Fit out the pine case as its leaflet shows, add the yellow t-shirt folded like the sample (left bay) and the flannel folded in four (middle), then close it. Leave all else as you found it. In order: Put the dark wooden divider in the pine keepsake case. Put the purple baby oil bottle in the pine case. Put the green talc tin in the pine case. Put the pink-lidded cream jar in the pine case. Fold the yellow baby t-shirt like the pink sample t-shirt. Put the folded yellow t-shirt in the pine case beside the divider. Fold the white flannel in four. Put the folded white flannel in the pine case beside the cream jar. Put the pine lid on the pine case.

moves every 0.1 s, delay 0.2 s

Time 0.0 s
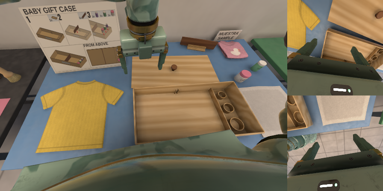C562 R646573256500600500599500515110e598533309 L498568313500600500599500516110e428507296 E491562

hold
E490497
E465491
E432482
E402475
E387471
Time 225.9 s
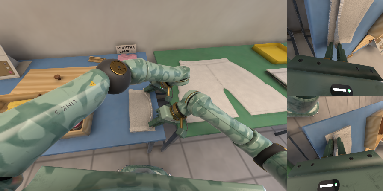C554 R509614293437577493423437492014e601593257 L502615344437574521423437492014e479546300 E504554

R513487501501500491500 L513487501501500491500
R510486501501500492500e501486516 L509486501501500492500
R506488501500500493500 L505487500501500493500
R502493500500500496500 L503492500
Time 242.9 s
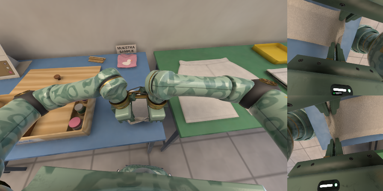C554 R508606298492600496490504599005e583560295 L486606296520598491510489401005e406572295 E504554

R499488515491500500500 L499488514494500500500
R498490516492500500500 L498490515494500500495
R498492516493500500500e491496503 L498491516495500500500
R498492517493500500500e490496503 L498491516495500500500
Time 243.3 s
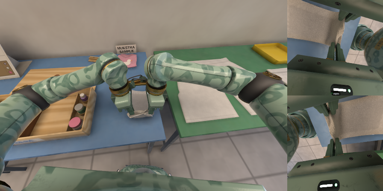C554 R507600304492598483490516598005e581555297 L485601302519596482510480403005e407568298 E504554

R498493517493500500500e489495504 L498493516495500500500
R498495517494500499500 L498495517495500500500
R498498518495501499500 L498497518495500500500
R498500518496501500500 L498500517496500500500
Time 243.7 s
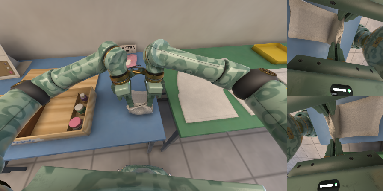C554 R506597312492596473490526596005e577553299 L484598310519595474510472405004e408565300 E504554

R498501518496500500500 L498502518497500500500
R498502519496500499500 L498502518496500500500
R497503518496500499500 L498503518496500500500
R498504518496500500500 L498504518497500499500
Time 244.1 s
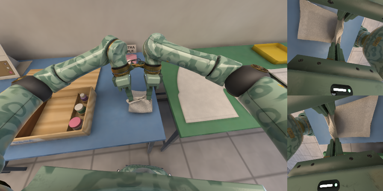C554 R505597320492594466491533594005e571552301 L484598318519593468510466407004e410562302 E504554

R498506518497500500500 L498506516498500499500
R498508517498500499500 L498508516498500500500
R498510516498500499500 L498510515498500500500
R498511515498500500500 L499511514498500500500
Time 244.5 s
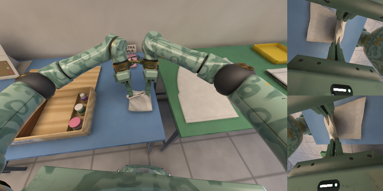C554 R504600329493592460491539592005e563551302 L483601326520591463509461408004e413560304 E504554

R498511513499500500500 L499510512
R499510510 L499509509499500500500
R499508507500500499500 L499508506
R499505505499500500500 L500505504499500500500
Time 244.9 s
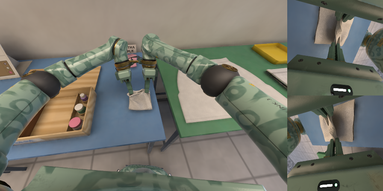C554 R504605335493590458491542591004e553552301 L482605332520590461509459409004e417560305 E504554

R500503503 L500502502
L500500500
R500499499
hold
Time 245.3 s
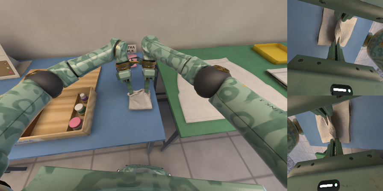C554 R504607337493590457491542590004e547552301 L482607334520590460509458410004e419560306 E504554

R500500500 L500500500
R501502503 L500502502498500500500
R501505506501500500500 L501504504496500499500
R501508508502500500500 L501507506494500499500
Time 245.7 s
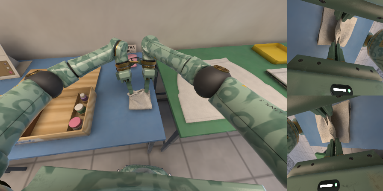C554 R504607337493590457491542590004e547552301 L482608334520589460509457410004e419560306 E504554

R501510508503500500500 L500510507494500500500
R501510507503500500500 L500510506495500500500
R502510506503500500500 L501509505495500500500
R501507504503500500500 L500507504496500500500
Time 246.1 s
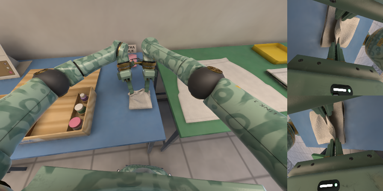C554 R504611341493591460491539591005e543552300 L482611337521585452509450414004e424560307 E504554

R500505503 L500505502498500500500
R500502501501500500500
R500500500501500500500
hold
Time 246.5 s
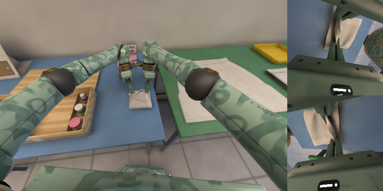C554 R504614343493592463491537593005e540553299 L482614338521583448509446416004e430560308 E504554

hold
R500499499500500500512 L499500500500500500512
hold
hold
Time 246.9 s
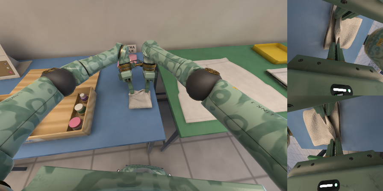C554 R505614343493593463491536593005e541553299 L482614338521583448509446416009e430560308 E504554

L501499499
hold
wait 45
R500499500501500500500 L500499500
R499499503502500500500 L499499503502500500500
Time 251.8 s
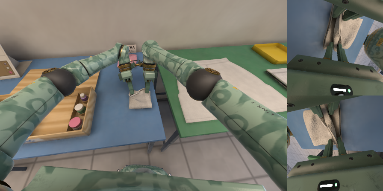C554 R505614343493593463491536593017e542553299 L482614338521583448509446416016e430560308 E504554

R499498506504500500500 L499498507504500500500
R498496509506500501500 L499496510505500500500
R499493510506500501500 L499493512506500501500
R499490510506500501500 L499490512508500501500
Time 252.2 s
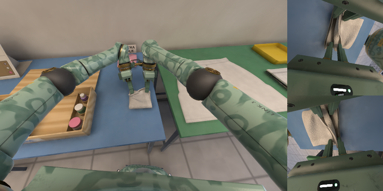C554 R504614344493594466491533594017e542553299 L482614340521585451509448415016e430559308 E504554

R499487508507500501500 L499487511509500501500
R500485505505500501500 L499484506509500501500
R501484502503500500500 L500484502509500501500
R499490500 L499490500
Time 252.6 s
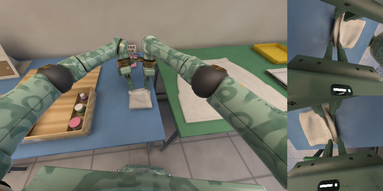C554 R504610349492597476490524597017e546552301 L482610345520590460509458410016e428556309 E504554

L500496500
L500499500500500500500
hold
hold
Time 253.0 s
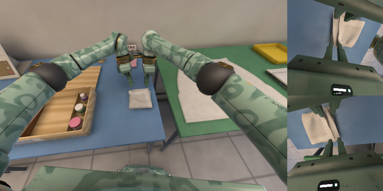C554 R504606349492597478490521597017e549550301 L482606346519593468510466407016e425555309 E504554

R501499498501500501500 L500500497
R501499496 L501500495501500500500
R501499494501500500500 L501499492502500500500
R501499493502500500500 L501499489502500500500
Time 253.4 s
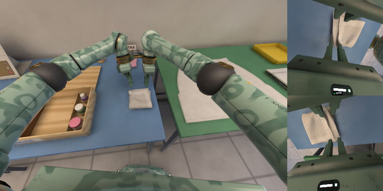C554 R504606349491597479490520597017e550550301 L482606346519593468510466407016e424555308 E504554

R501499491503500501500 L501499487503500500500e490509495
R502499490503500501503 L501499486503500500500
R502499490502500501500 L501499485503500500500
R501499490502500501500 L501500485502500500500
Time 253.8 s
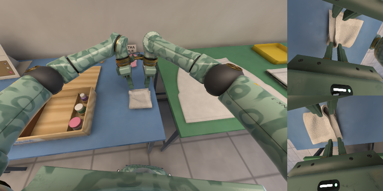C554 R504606346491598482490517598017e556552301 L482606341519594471510469405016e420558307 E504554

R501499490503500500500 L501501486502500501500
R502499490503500500500 L501502486503500501500
R502499490502500501500 L502503486503500500500
R501499490502500501503 L502505487502500501500
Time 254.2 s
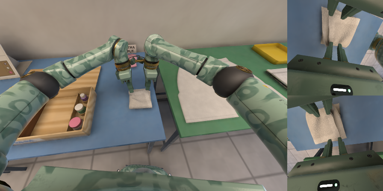C554 R505605342490599486490513599020e563553301 L482606335518595475510473404016e416560305 E504554

R501499490503500501500 L501507488502501501500
R502499489503500501504 L501508489502501501500
R502499489502500500500 L501509493502500501500
R502499490502500500500 L500511499
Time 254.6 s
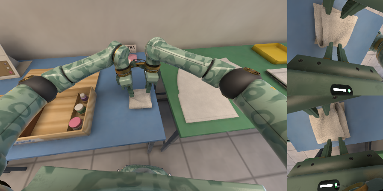C554 R505605338489599491490508599023e569554300 L483609330517596479510477403016e413563303 E504554

R501499490503500501500 L499512503
R501499490503500501500 L499511506
R501500490503500500503 L499507510499500500500
R501501491503500500500 L499503513
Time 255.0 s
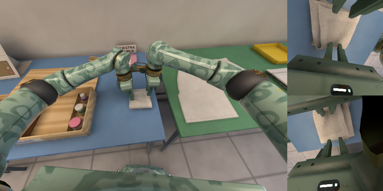C554 R506605333488599495490504599024e574555299 L483613329516597481510479403016e413566302 E504554

R500502490503500500500 L499501514499500500500
R500502490503500500500 L498501514
R500502490503500500500 L498501514499500500500
R501502490503500500500 L499501514
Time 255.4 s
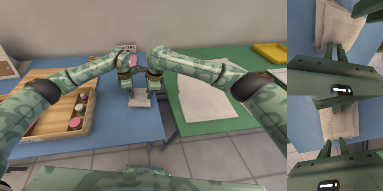C554 R506606329488599500490499599027e577556298 L483616334516596479510477403016e416565303 E504554

R501501490503500500500 L499500513
R500501491504500500503 L499498512
R500502491504500500500 L499493509
R500502490503500500500 L499488505502500500500
